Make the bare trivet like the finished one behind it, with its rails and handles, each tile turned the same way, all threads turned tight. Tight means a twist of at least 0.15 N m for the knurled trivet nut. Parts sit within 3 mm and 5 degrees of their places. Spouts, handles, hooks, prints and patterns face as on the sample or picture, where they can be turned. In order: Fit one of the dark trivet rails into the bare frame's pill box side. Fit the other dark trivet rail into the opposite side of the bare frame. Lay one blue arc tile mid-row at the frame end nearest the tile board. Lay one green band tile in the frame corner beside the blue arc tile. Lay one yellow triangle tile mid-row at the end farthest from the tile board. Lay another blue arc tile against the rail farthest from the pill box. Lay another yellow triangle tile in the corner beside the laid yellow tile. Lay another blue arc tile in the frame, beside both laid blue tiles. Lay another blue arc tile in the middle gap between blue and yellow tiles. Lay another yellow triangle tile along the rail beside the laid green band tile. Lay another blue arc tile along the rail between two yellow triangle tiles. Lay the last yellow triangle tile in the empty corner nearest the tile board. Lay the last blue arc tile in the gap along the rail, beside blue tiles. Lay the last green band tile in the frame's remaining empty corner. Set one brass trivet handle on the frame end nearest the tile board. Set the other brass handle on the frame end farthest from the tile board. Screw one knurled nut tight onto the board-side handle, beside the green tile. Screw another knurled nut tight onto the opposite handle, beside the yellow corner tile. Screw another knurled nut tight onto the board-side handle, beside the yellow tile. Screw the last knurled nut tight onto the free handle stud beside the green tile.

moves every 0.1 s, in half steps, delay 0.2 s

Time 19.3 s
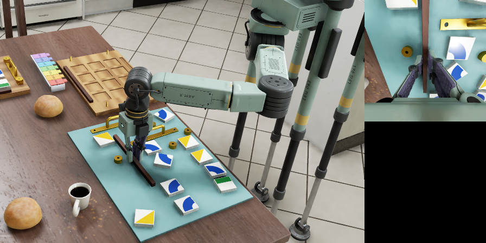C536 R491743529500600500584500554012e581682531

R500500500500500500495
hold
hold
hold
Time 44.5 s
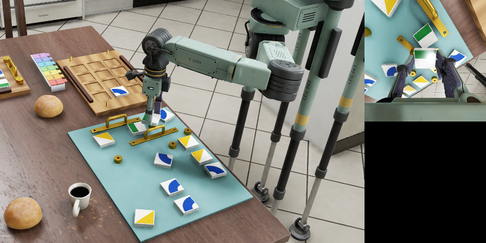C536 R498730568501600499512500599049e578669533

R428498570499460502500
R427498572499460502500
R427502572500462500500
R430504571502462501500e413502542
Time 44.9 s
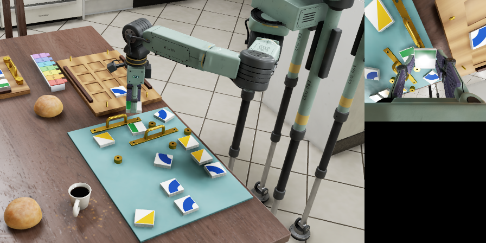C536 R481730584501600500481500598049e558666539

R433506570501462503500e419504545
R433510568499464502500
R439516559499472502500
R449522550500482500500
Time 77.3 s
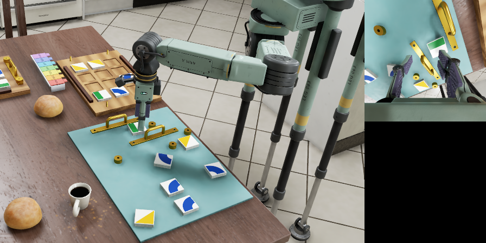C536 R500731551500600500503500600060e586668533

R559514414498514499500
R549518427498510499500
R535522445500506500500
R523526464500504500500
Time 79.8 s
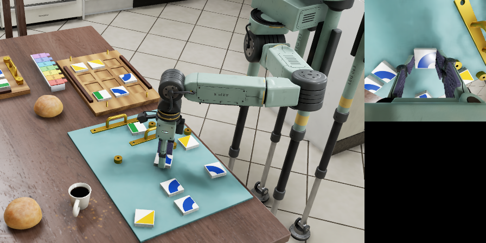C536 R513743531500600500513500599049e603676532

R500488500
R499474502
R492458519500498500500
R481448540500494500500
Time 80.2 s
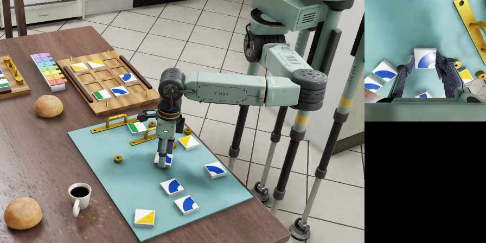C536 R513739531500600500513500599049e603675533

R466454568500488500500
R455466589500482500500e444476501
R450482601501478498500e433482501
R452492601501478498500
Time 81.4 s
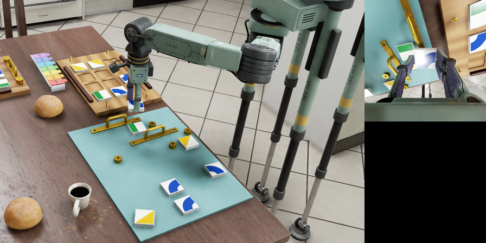C536 R485730586501600499474501597049e562662539

R449504602501478503500
R450506601500480500500
R451508603500478500500e412506557
R453510599499480502500e419508560
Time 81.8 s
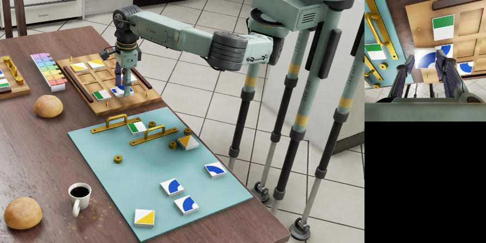C536 R473732610501600500458501591049e543660549

R458514587501484503500
R465518570502488501500
R476520548
R486520529
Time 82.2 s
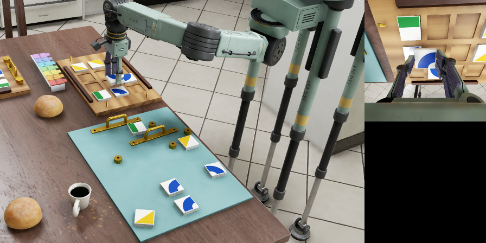C536 R466734625501600500449501586049e527662561

R494514510
hold
R501502498
hold
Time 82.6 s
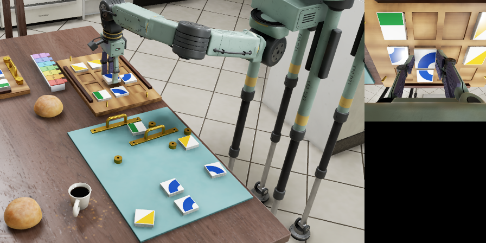C536 R463737629500600500448500585049e524663563

hold
R500500500
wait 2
R500502500
R500506500
R500510500
R498512499
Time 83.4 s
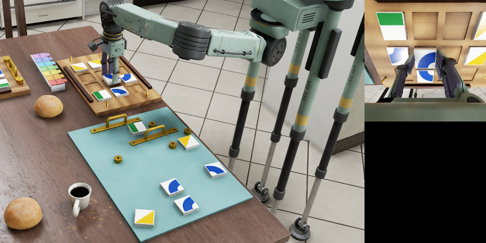C536 R464738629501600500448500585049e524664563

R498512499
R500512500
R500510500499498502500
R500506500
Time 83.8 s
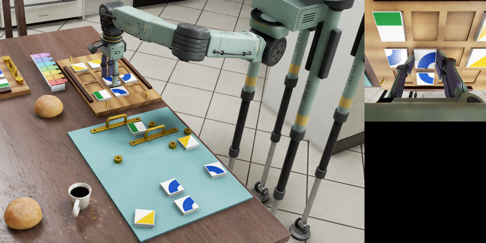C536 R463740629501600500448500585049e524665563

R500502500500500500500
hold
hold
R500502500500500500510
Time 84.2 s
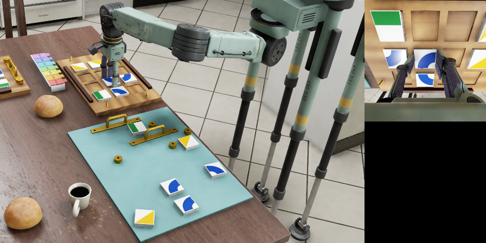C536 R463741629500600500448500585049e524665563

R500502500500500500504
hold
hold
R500496500
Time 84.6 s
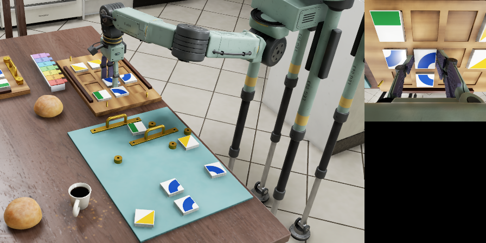C536 R463741629500600500448500585053e524665563

R500486500
R502476494
R513470473500504500500
R523470449500508500500
R534474423500518500500
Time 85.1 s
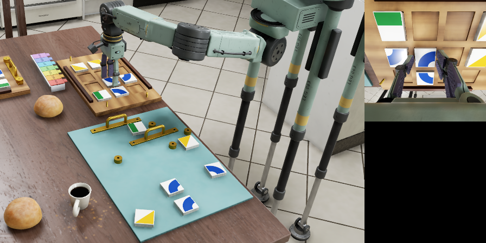C536 R464737627500600500448500586053e526663562

R542480407500528500507
R547484396500534500500
R546488398501534498500
R545492395499534497500
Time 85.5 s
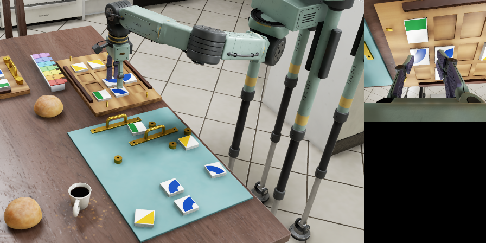C536 R472733612499600500461500592057e541661550

R546494398499534497500
R547494396498536499500
R546494398500536500500
R547498396500536500500
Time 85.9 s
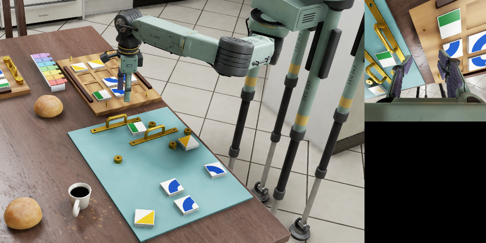C536 R483731588500600500488500599060e559663540

R544498397498534499500
R545498395498534499500
R547500396499534497500
R548502394501536498500
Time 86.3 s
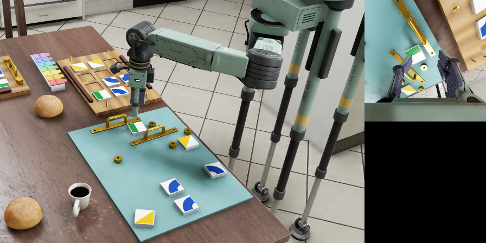C536 R491730570499600500510500600060e577666534

R544500397500536500500
R545500395498536499500
R547500396498536499500
R546502398500534500500
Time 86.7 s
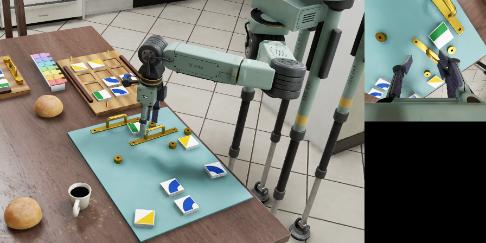C536 R503730545500600500537500593060e592670532

R546504398500534500500
R547504396498536499500
R545506400498536499500
R547506396498536499500
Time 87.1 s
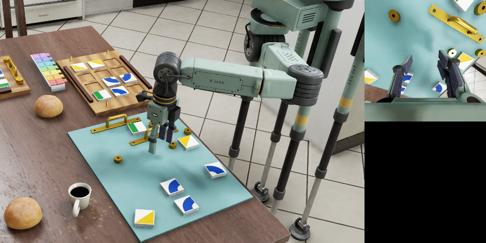C536 R512731524500600501559500581060e602674533

R544508397498534499500
R544510399498534499500
R545512402500532500500
R539514415500524500500
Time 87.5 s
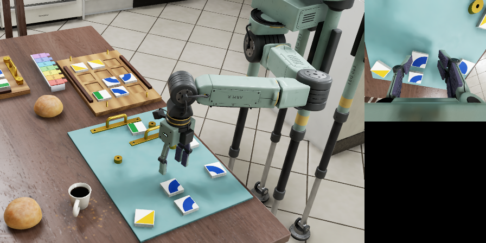C536 R521732506500600500575500566060e607677533

R530514432498516499500
R519518454
R510518476
R504512491
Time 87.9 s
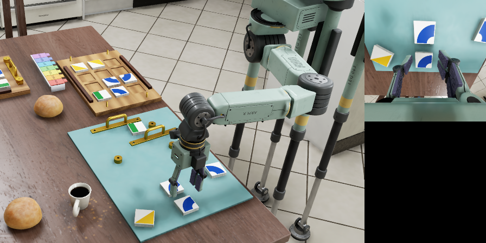C536 R529736489500600501585499553060e608679533

R500506496
R498502499
hold
hold
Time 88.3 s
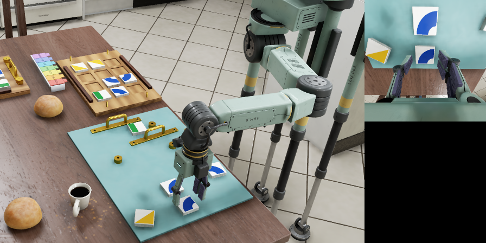C536 R530737487501600500584500554060e608680533

R500502500
R500510500
R499522502500502500500
R499524502
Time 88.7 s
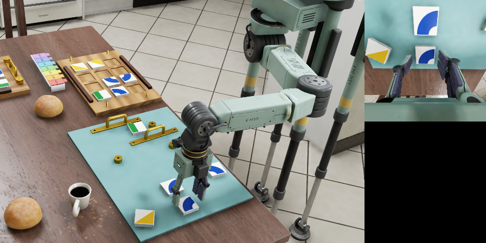C536 R530738487500600500584500554060e608681533

R500522500
R500512500
hold
R500500500
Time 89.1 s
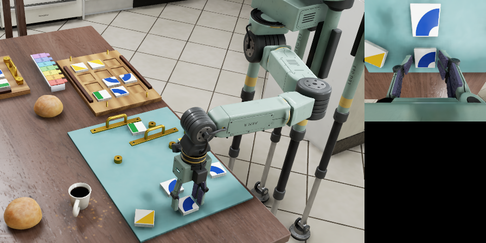C536 R530742487501600500585500553060e608683532

R500500500500500500484
hold
hold
hold
hold
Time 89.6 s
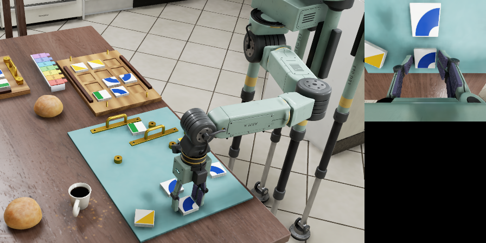C536 R530743487501600500585500553053e608683532

hold
R500500500499500502493
R500500500499500502504
R500498500
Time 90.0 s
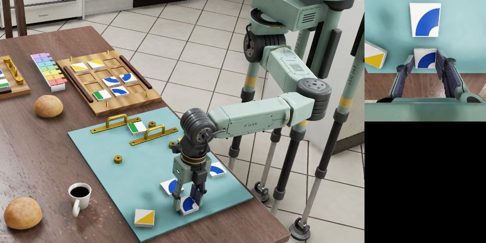C536 R530742488500600500585500553049e608683532

R500488500
R498476504
R489466521e497488501
R478464547e497486501
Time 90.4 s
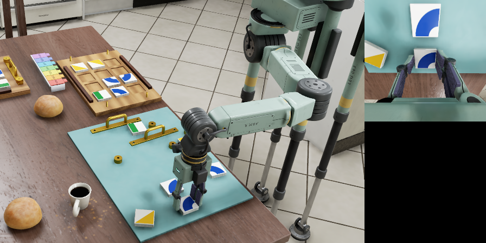C536 R530741488500600500585500553049e608682533

R465468574501500498500e496488500
R458474593e494486500
R451484603e487488499
R450488605
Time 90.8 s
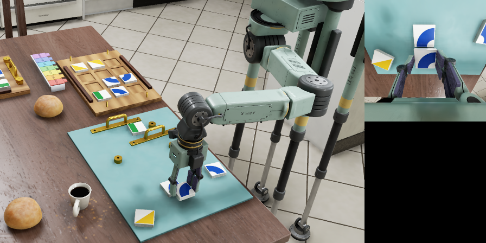C536 R524734499500600499585500553049e608679533

R450488605
R452490606
R451492609
R452494606
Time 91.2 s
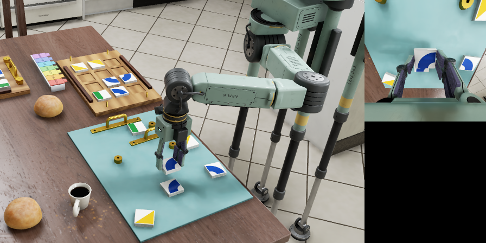C536 R513731523500600499585500553049e602676532

R450494605
R450496605
R450498607
R450498605
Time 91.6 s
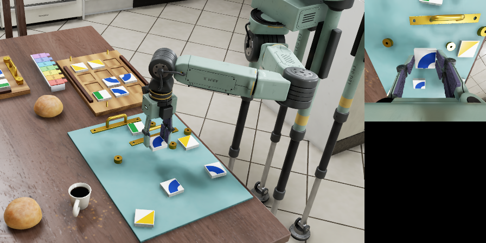C536 R502730545501600499585500553049e591674532

R450498607
R451500608
R452500606
R451500608
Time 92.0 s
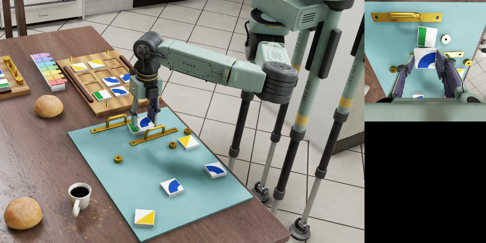C536 R492730566501600499585500553049e575671533

R450500605
R450502607
R450502605
R452502606
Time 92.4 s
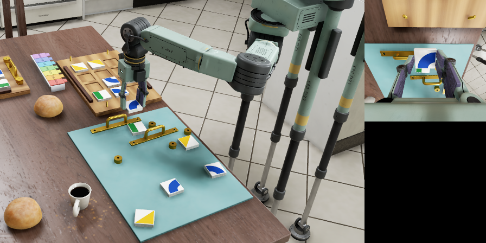C536 R481730588501600499585500553049e556669539

R452504606
R452504606
R450506605
R451506603
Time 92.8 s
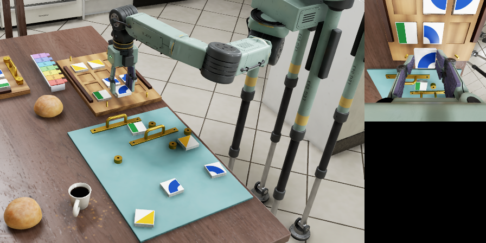C536 R472731607501600499585499553049e538669550

R454508602
R455510600
R459512589
R466514572
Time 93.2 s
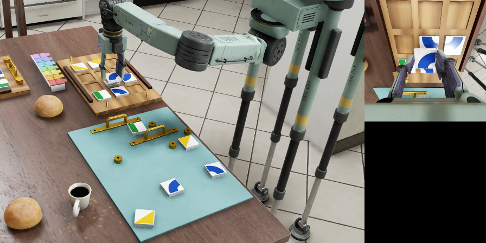C536 R462733628501600500585499553049e521669565

R475516550
R485518531
R495514513
R498506504
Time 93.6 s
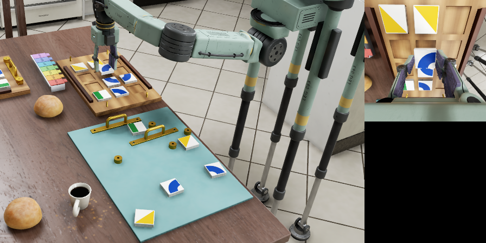C536 R455736642501600499585500553049e514672574

R500502500
hold
hold
hold
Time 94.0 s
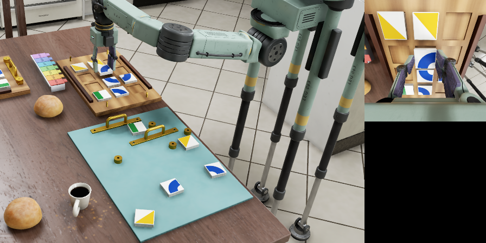C536 R455737643500600500585500553049e513672575

hold
R500502500
R499506502
R499510502500502500500
R499512502
R500512500
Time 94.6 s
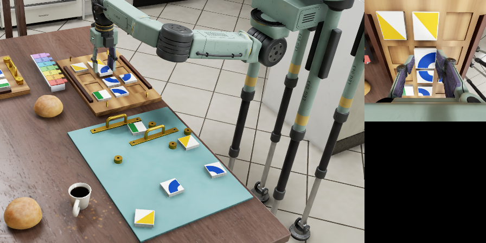C536 R455739643500600500585500552049e513673575

R500512500
R501510498
hold
hold
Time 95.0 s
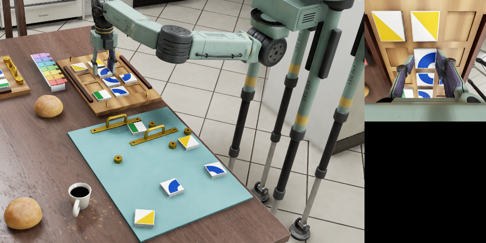C536 R455741643500600500585500552049e513674575

hold
R500502500500500500510
R500502500500500500504
hold
hold
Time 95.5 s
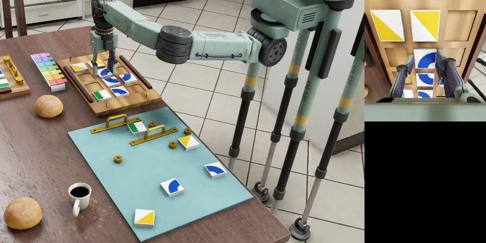C536 R455741643501600500585500552053e513674575

R500494500
R500484500
R506474492500502500500
R522472472500506500500
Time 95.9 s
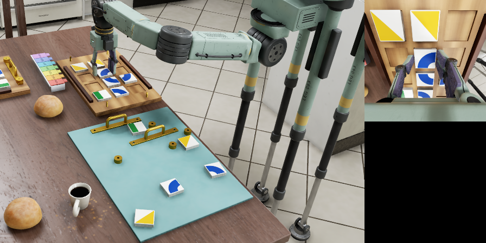C536 R455740643500600500585500552053e513673575

R541476452500516500506e537492446
R554482438500528500500
R559488429500536500500
R563490426500538500500
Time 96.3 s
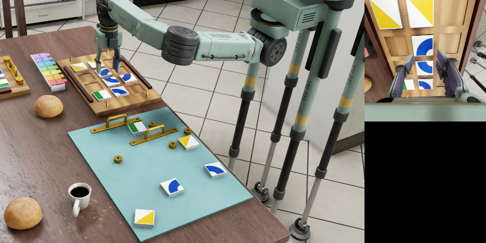C536 R464735633500600500592500539053e520671565

R563492426501540498500
R563496426501540498500
R563498424499540497500
R563498424498540499500
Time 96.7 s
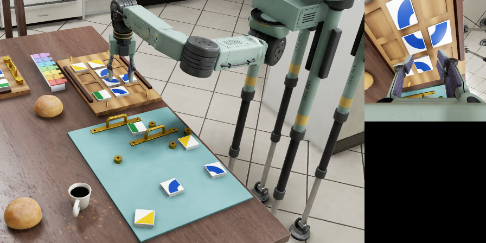C536 R477733618499600500599501512059e534671551

R563498426499540497500
R563498426501540498500
R563500424501542498500
R563500424500540500500
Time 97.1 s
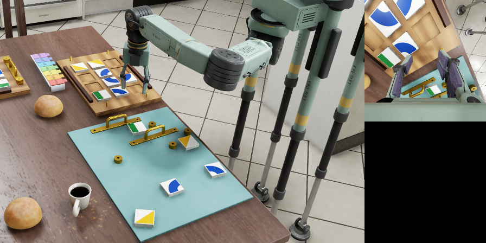C536 R490733603499600500599501484059e552673540

R563502424498540499500
R563500424499540497500
R561502426499540497500
R563502426499540497500e601528481
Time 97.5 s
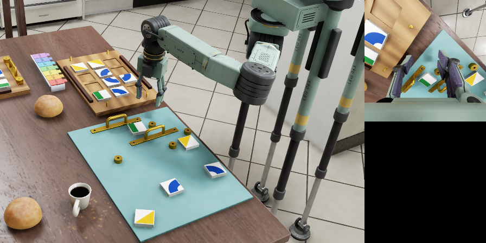C536 R503733587500600500590500456059e572677533

R562502428500540500500
R563504426498540499500
R562504424498540499500
R560504427499540497500
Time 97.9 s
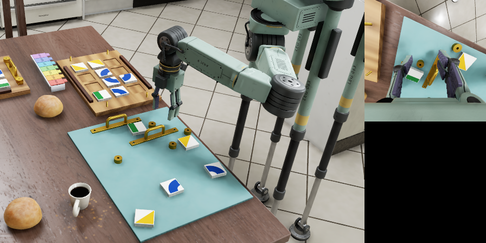C536 R515733574499600500576501435059e594682531

R557506430501536498500
R554510436498530499500
R546512445498522499500
R530512463498512499500
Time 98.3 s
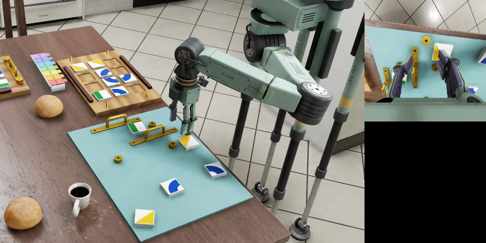C536 R527735560500600500558500418059e613687533

R518512477
R508510490
hold
hold
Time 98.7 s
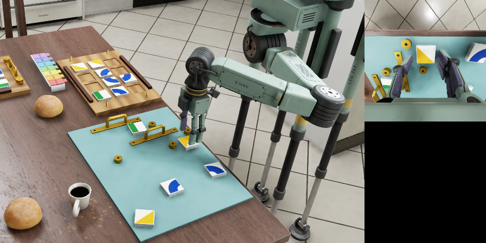C536 R532737555500600500553500415059e619689535

hold
R500512500
R500524500
R500528500
R500520500
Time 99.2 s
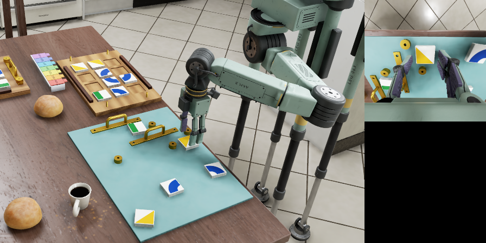C536 R532740555500600500553500415059e619691535

R502512501
hold
hold
R500500500500502500485
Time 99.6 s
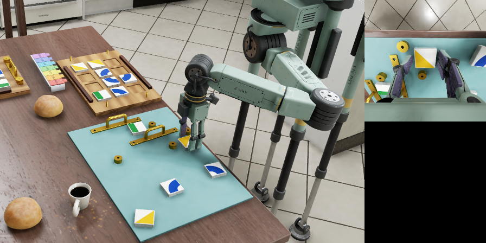C536 R532743555500600500553500415059e620692535

hold
hold
hold
hold
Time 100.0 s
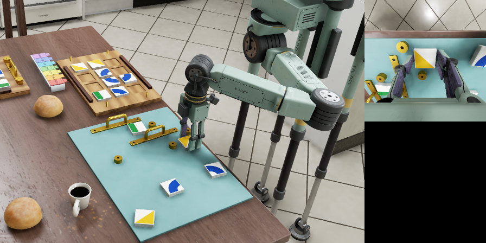C536 R532743555500600500552500415050e620692535

hold
R500500500500498500493
R500500500500498500504
R500498500500500500500
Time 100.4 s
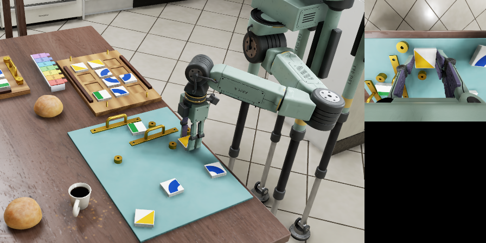C536 R532743555500600500553500415049e620692535

R500488500
R497474501
R491452507
R481438516e474430496
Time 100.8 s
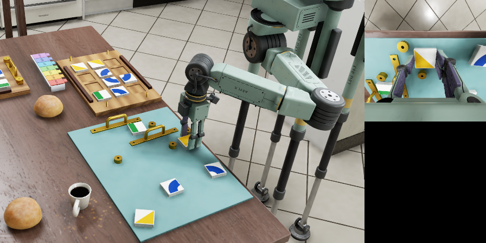C536 R532740555500600500553500415049e619691535

R458450533e450428490
R438472550
R421490567
R413498570
